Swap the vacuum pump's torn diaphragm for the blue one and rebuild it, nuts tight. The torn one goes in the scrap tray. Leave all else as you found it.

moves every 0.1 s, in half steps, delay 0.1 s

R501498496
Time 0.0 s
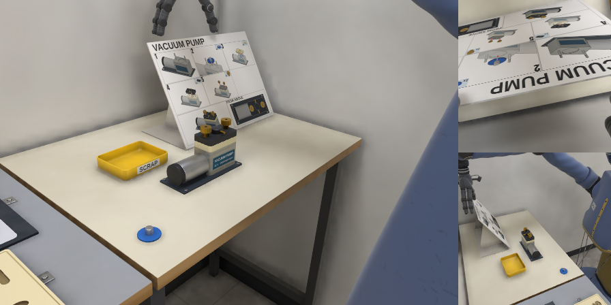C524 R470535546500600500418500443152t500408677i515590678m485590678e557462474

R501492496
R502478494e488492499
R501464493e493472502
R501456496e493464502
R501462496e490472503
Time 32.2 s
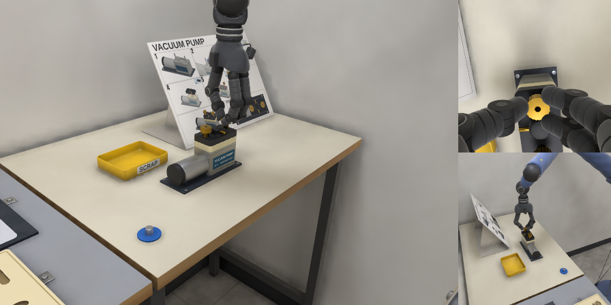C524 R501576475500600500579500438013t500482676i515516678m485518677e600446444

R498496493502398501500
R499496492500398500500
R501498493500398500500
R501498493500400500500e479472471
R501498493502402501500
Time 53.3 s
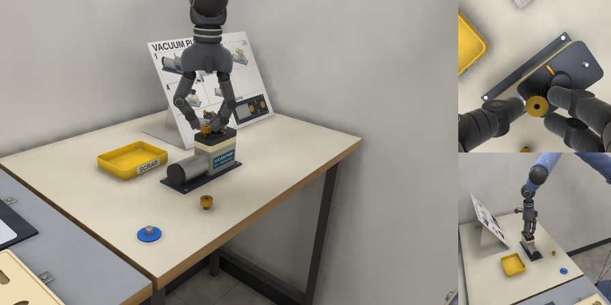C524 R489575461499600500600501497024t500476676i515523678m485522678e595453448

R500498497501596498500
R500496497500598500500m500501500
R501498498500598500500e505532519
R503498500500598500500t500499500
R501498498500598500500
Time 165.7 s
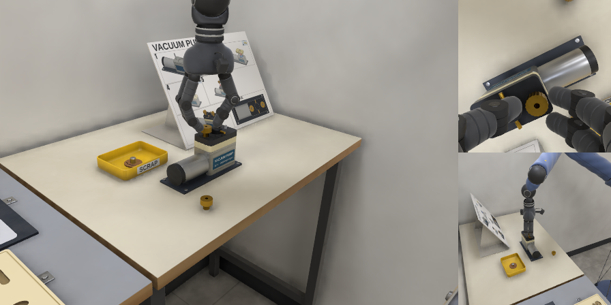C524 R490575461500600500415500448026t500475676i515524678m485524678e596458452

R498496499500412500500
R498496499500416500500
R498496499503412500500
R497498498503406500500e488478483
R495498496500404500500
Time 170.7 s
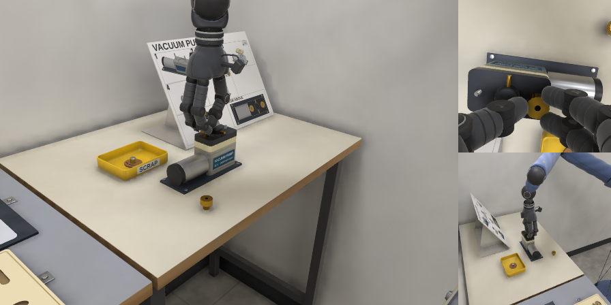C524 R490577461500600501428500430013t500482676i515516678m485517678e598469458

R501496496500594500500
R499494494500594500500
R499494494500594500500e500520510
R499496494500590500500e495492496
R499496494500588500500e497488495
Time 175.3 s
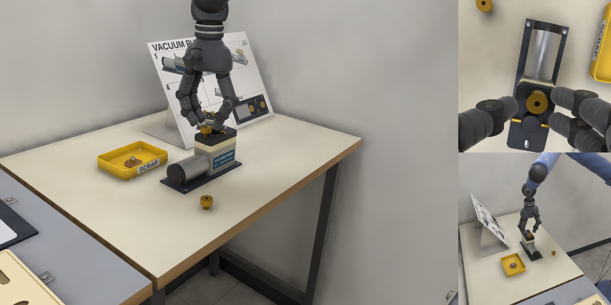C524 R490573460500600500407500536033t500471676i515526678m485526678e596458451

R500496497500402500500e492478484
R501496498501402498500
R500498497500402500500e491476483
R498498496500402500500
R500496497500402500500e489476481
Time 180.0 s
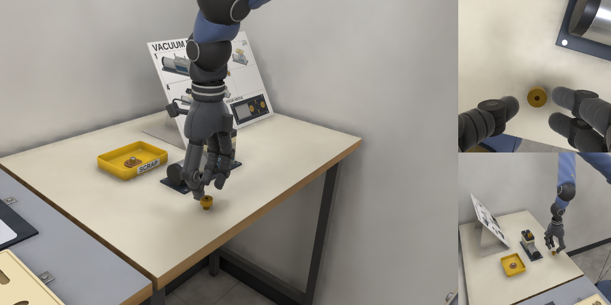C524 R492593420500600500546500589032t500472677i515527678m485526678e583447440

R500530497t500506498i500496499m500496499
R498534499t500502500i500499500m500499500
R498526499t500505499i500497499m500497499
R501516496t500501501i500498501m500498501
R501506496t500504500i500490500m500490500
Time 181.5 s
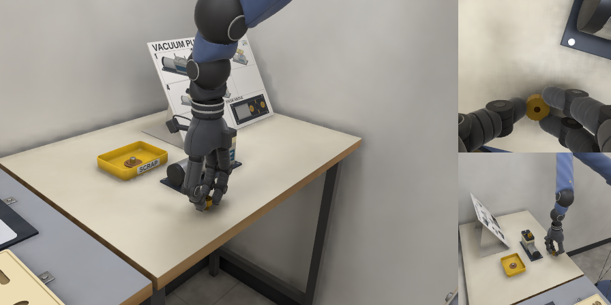C524 R492601420500600500546500589013t500481676i515517678m485516677e580452443

R503452510500498500500e523474490
R506434531500490500500e539468490
R512424553500484500500e556482503
R514420567500482500500e563494514
R513424574500480500500
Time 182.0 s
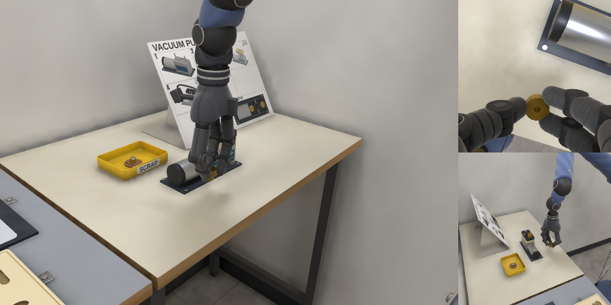C524 R495584431500600500537500593013t500481676i515517678m485516677e593445442

R515430578501476498500
R517438582501474498500
R518454590501474498500
R519472599501472498500
R519492599501472498500
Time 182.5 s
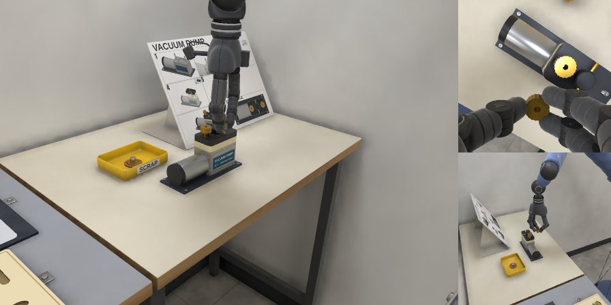C524 R500570456500600500512500599013t500481676i515517678m485516677e603440440

R518506590501474498500
R515510568503480500500e495508506
R510508546503486500500e496506505
R504502521e496506505
R502500504e498506503
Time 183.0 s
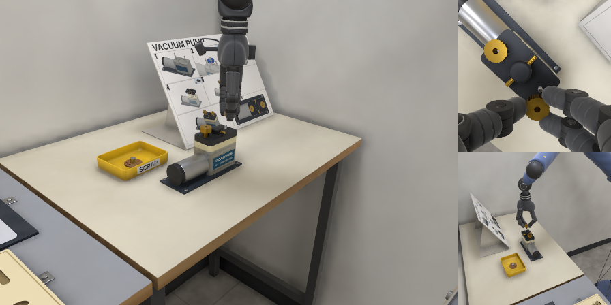C524 R504572473500600500496500600013t500481676i515517678m485516677e603442441

R500498497502500501500e498504503
hold
hold
R491504498
R484510498
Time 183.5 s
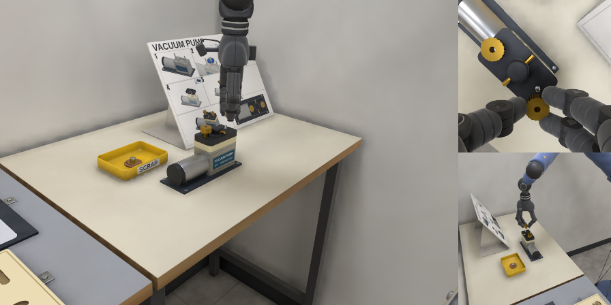C524 R503573474500600500496500600013t500481676i515517678m485516677e602442441

R487510497
R494506498
R500504497
R502506497
R501508496
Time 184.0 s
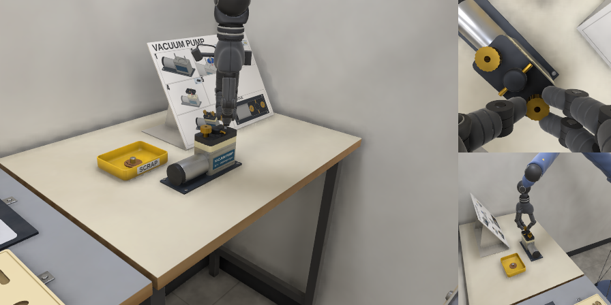C524 R502576474500600500496500600013t500481676i515517678m485516677e600443442

R498508496
hold
R500500497
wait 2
R498500496500542500500t500516493i500486494m500489496e506532525
R497500498500584500500t500517493i500485494m500488496
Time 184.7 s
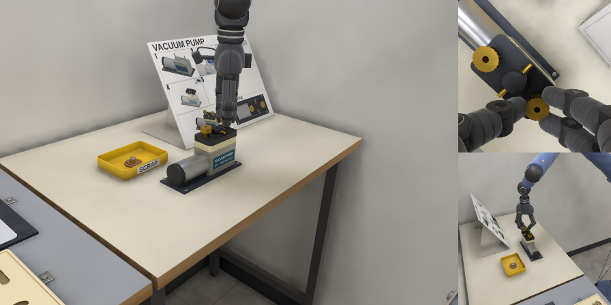C524 R501577474500600500500500600013t500481676i515517678m485516677e601446445

R497500498500598500500
R494500498500600500500
R496502499500602500500
R497500500500602500500e503534522
R497500500500602500500
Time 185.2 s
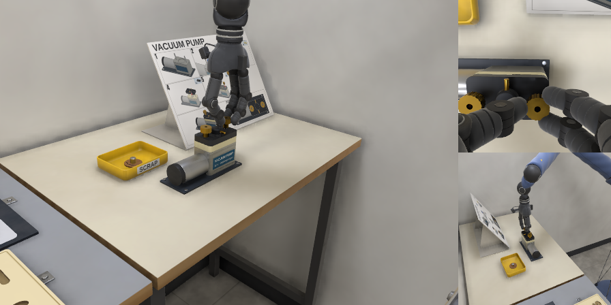C524 R501577474500600500580500560012t500482675i515517678m485515677e604455451

R497502500500602500500
R499500502502602501500
R499500502503600500500e502530517
R499500502500600500500
R500500500500598500500
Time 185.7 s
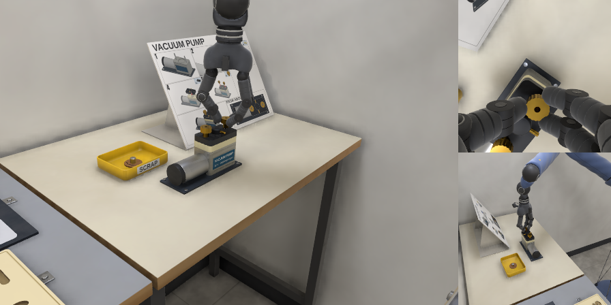C524 R500577474500600500595500469012t500482675i515517677m485515677e606463456

R502500501500596500500e502526514
R502500501500596500500
R503498500500596500500
R501498498502596501500
R498500496502596501500e503526512
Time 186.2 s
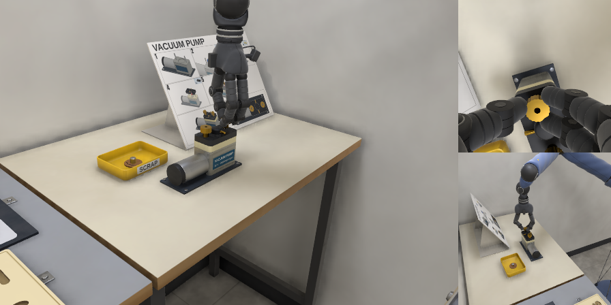C524 R502577475500600500533500406012t500482675i515513676m485519678e608470460

R494500495502598501500i500494498m500482494
R495500496502598501500t500516493i500494498
R495500496500594500500e501524511
R494500498500592500500
R494500498502590501500e499506502
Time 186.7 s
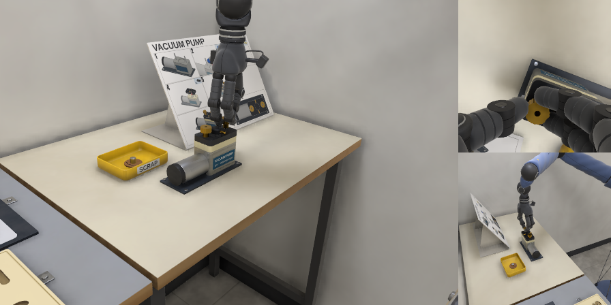C524 R502577474500600500447500415010t500482675i515509675m485520679e609475462

R496500499502588501500
R494500501500588500500e496498499
R494500501500588500500e497486495
R496500502502588501500
R497500500502588501500e502516507
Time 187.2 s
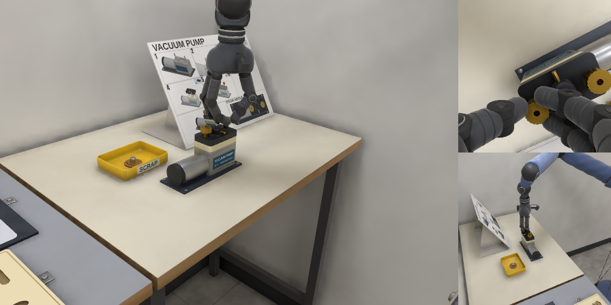C524 R502577473500600500402500483010t500482676i515509675m485519679e609474462

R499500502500588500500e500502500
R499500502500590500500e497488495
R499500502500592500500
R502500501500590500500e502516507
R502500501500560500500
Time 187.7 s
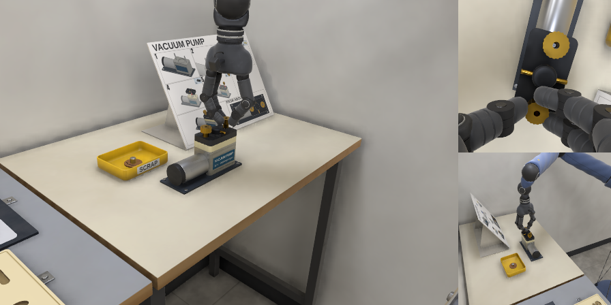C524 R501577473500600500422500562010t500482675i515508675m485519679e608474462

hold
R504500501500506500500
hold
hold
R504500501501500498500t500513495i500496499m500486495
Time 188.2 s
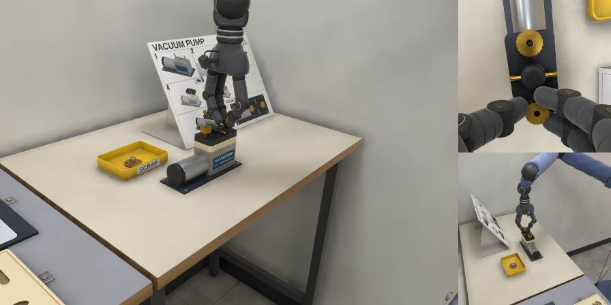C524 R501577473500600500434500576010t500482675i515508675m485519679e609475462

Rt500505498i500498499m500494498
Rt500499500i500501500m500501500
Rt500498500i500502500m500502500
Rt500497500i500503500m500503500
Rt500496500i500504500m500504500
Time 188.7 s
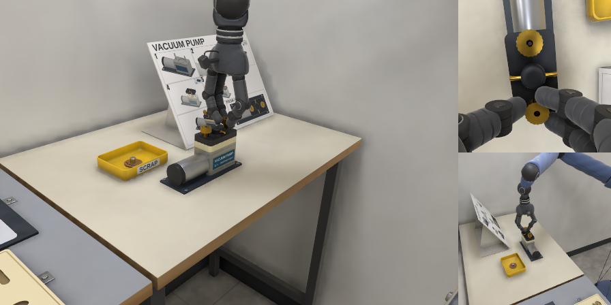C524 R501577473500600500434500575015t500479676i515510675m485522679e608475462

Rt500491500i500515502m500507499
Rt500493501i500518503m500505499
Rt500496500i500518503m500503499
Rt500499501i500508502
Rt500503500i500498501m500497500
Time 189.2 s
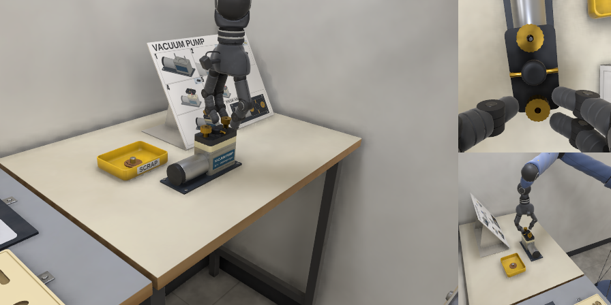C524 R502578474500600500435500576035t500472676i515530678m485528678e609475462

Rt500503499i500497499m500497499e498496499
R500494497t500502500i500498500m500498500e499488494
R500490497t500503499i500497499m500498499e499482492
R500488497500494500500t500509497i500492498m500493498e499480492
R501492498500462500500t500500501i500499500m500500501e499482492
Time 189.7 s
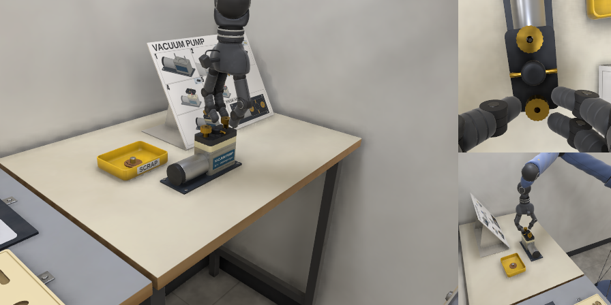C524 R502576473500600500433500574025t500477675i515525677m485524677e608470460

R501494498500426500500t500505499i500496499m500496499e499482492
R501496498500408500500t500495502i500502501m500502501
R500494500500404500500i500501501m500501501e496480489
R500496500500402500500
R498494499501402498500e491480488
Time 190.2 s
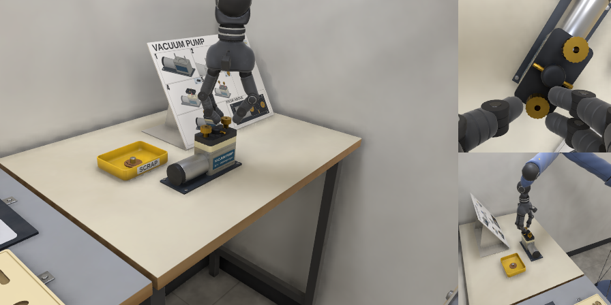C524 R502576474500600500400500500026t500475676i515524678m485524678e608464457

R498496499501404498500
R500494500500404500500e493478487
R500496500500406500500e496488492
R498496499500412500500
R497498498500414500500
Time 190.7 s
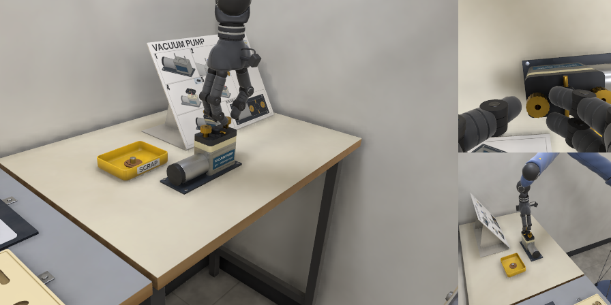C524 R502575475500600500438500422027t500474676i515524678m485524678e606459454

R497498498500410500500
R497498498500406500500e487478484
R497496498500404500500
R495494496502404501500
R497498498502404501500e485474480
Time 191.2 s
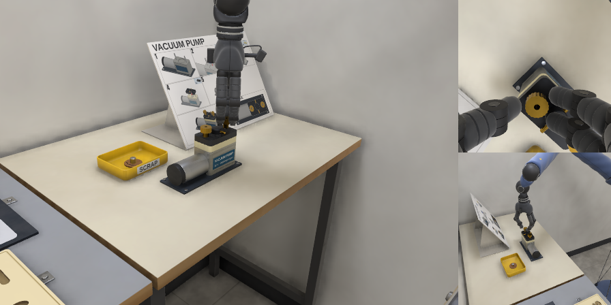C524 R501575475500600500522500403027t500474676i515524678m485524678e603452449

R500498497501404498500
R499496494501402498500
R498496496500400500500e485476480
R498496496499398502500
R498496493500398500500e481474475
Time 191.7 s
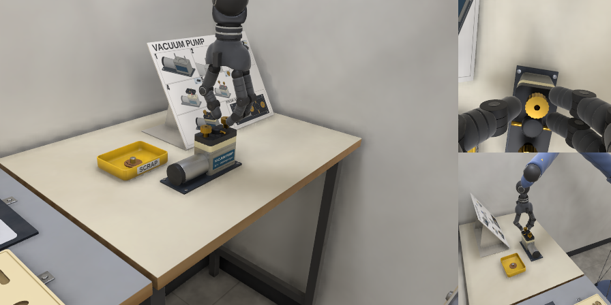C524 R501575475500600500592500462027t500474676i515524678m485524678e599444442

R499498494500400500500
R499498494500400500500e480474474
R501498496500402500500
R502498494500406500500
R501498496500408500500e493492489
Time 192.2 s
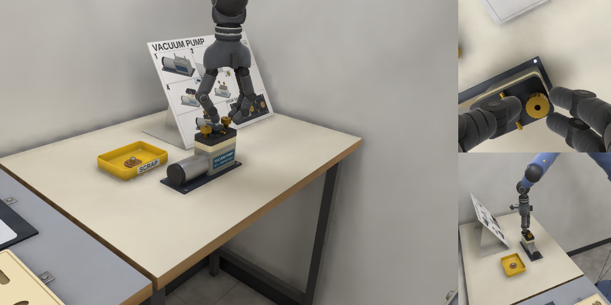C524 R501576474501600500585499553027t500474676i515524678m485524678e594436434

R501498496500408500500e499504502
R502500497500408500500t500502500i500499500m500498500e501506506
R502500497500408500500t500507498i500494499m500494498e501506506
R501498496500420500500t500505500i500494500m500494500e501508508
R501498496500456500500t500504500e504514514
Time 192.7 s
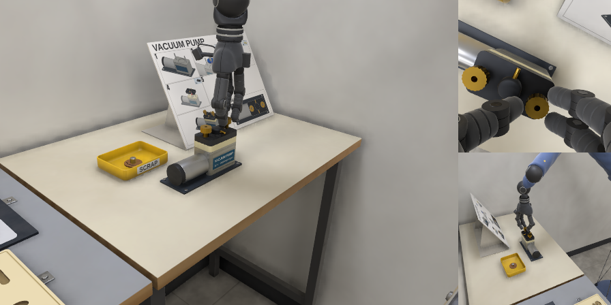C524 R501576473500600500516500599018t500479676i515520678m485520677e594435434

R500500497t500502501i500496501m500501501
Rt500501500i500499500m500499500
R500498497500500500500t500507497i500494497m500493497
Rt500513495i500490496m500488496
R500498497500514500500t500512495e509524525
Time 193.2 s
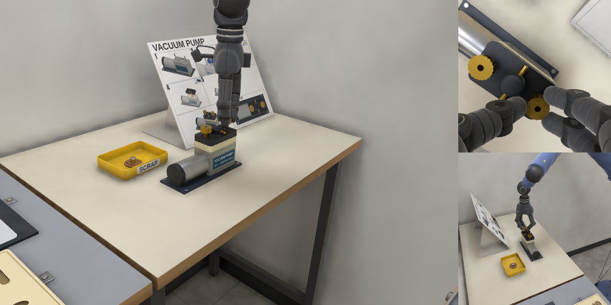C524 R501577474500600500510500599014t500481676i515518677m485518678e595436435

R497496498500552500500t500512495e521548547
R498496499500586500500t500512495i500490497m500489496
R498496499500600500500t500514494i500489496m500487495
R497496498500602500500t500517493i500488496m500486495
R497496498500602500500
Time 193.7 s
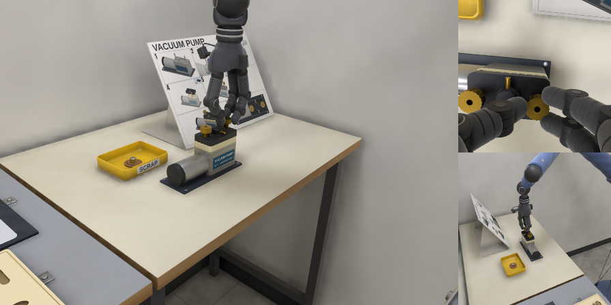C524 R501577474500600500576500565013t500482676i515517677m485517678e601447445

R498496499500600500500e506532525
R498496499501598498500i500488495
R498496499501598498500
R500494500500598500500
R500496500502596501500e510532520
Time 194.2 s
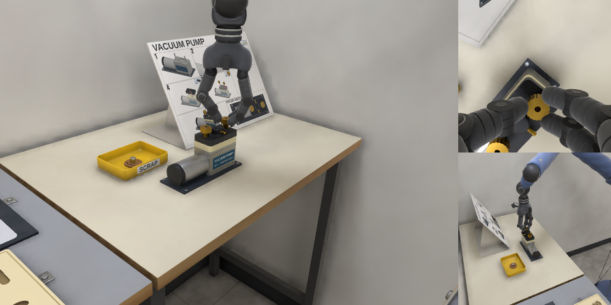C524 R500577474500600500597500476013t500482676i515517677m485517678e604456452

R501496498502596501500
R501494498500596500500
R501496498500596500500e502528517
R501494498500596500500
R501494498500598500500
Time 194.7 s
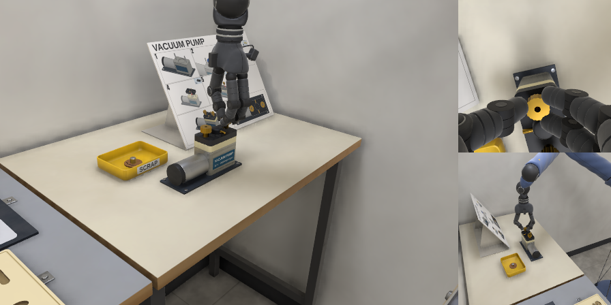C524 R501577475500600500540500408013t500482676i515516677m485517678e606463456

R501496498500598500500e502528514
R502494497500596500500
R501494496500596500500
R501494496500596500500e500524513
R501494496500596500500
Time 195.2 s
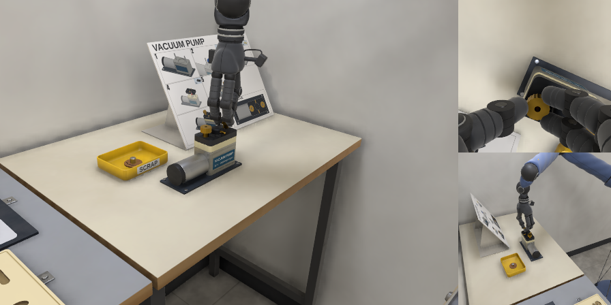C524 R502577475500600500450500413013t500482676i515517677m485517678e608469460

R501494496500596500500
R501494496500598500500e500522510
R501496496500594500500
R499494494500590500500e498506503
R499494494500586500500e495488493
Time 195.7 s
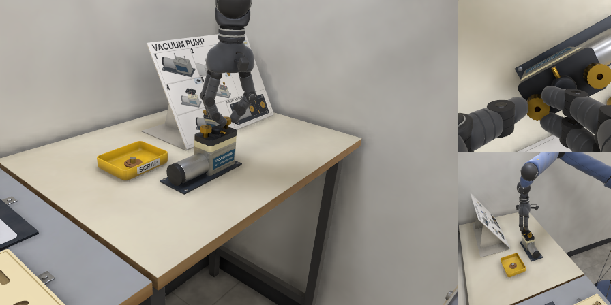C524 R502577474500600500401500486013t500482676i515517677m485517678e609474462

R499494494500588500500
R499494494500590500500e498514506
R498494496500590500500
R498494496500588500500e496504502
R498494496502568501500
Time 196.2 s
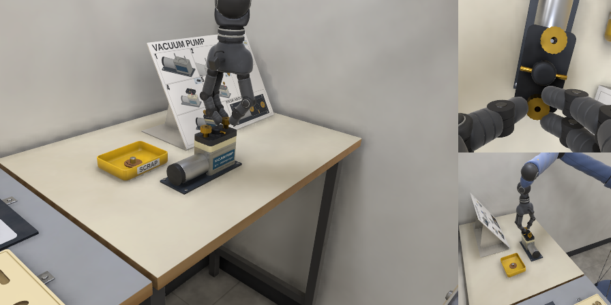C524 R502577474500600500424500565013t500482676i515516677m485517678e609474462

R500494497502534501500
R500494497
hold
hold
hold
Rt500514494i500491497m500488495e494490495
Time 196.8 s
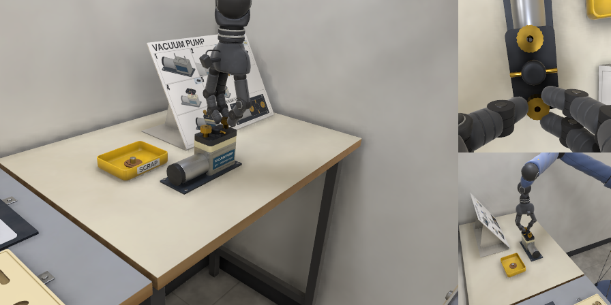C524 R502577473500600500434500576013t500482676i515516677m485517678e609475462

R500492497t500505498i500497499m500495498e495480491
Rt500499500i500501500m500501500e494476488
R500490497500494500500t500498500i500502500m500502500e495480491
R501490498500458500500t500497500i500503500m500503500e495482491
R501494498500422500500t500496500i500504500m500504500e495482491
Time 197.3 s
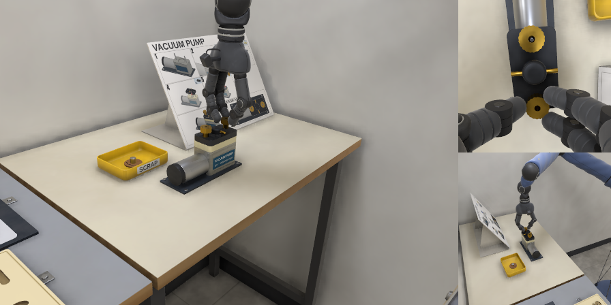C524 R502576474500600500425500566018t500479676i515519678m485519678e608468459

R501498498501406498500i500503500
R500496500500404500500i500502500m500503500e495482491
R500496500500404500500i500502500
R500496500500404500500t500499500e491480488
R498496499501404498500m500501500
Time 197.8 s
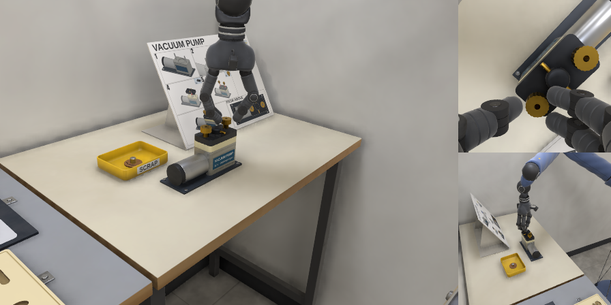C524 R502576474500600500402500480025t500476676i515523678m485523678e607462456

R498496499501404498500i500501500
R498498499500406500500
R498496499500412500500
R498496499500414500500
R497496498500410500500
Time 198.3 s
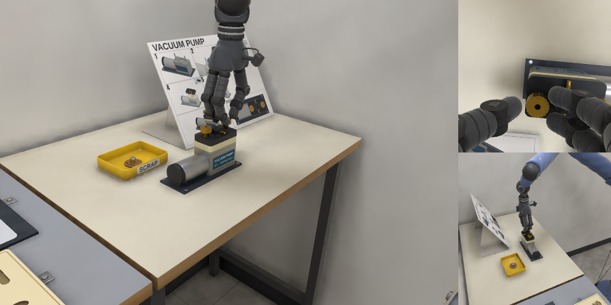C524 R502575475500600500453500412026t500475676i515524678m485524678e606457453

R497498498500404500500e488478486
R498498496500404500500
R498496496500404500500
R497496498502404501500e485476480
R497496498502404501500
